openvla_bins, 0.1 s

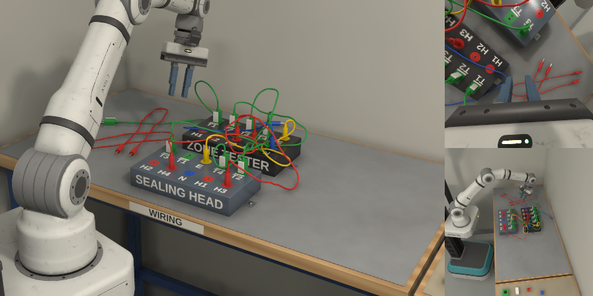R -112 -143 1793, -17 97 15, -92 -11 -36, 24. Base. Camera 805, 2 -90 -43

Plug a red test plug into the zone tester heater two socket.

120 132 127 116 137 129 55 128 128 128
